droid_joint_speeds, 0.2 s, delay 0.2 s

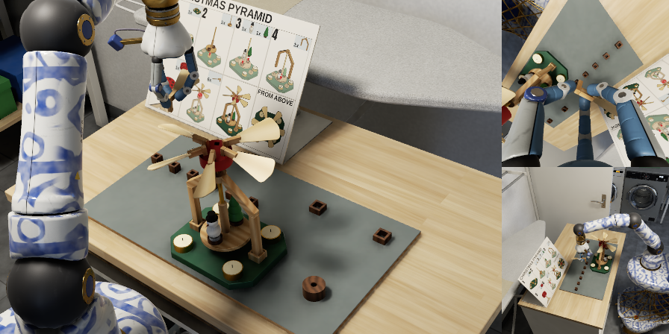R joints -22 32 -13 72 7 81 5, 555 131 237, -8 -1 -100, 99 8 -8, 16, tips 0 -25 147, 11 5 145, -10 4 145. Torso joints 503. Base. Camera -375 -594 959, 67 41 -61, 47 -88 -8

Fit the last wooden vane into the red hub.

[0.24, -0.49, -0.03, 0.52, -0.13, -0.07, -0.63, 0.99, 0.000, 0.000, 0.000, 0.000, 0.000, 0.000, 0.000, 0.000, 0.000, 0.000, 0.000, 0.000, 0.00]
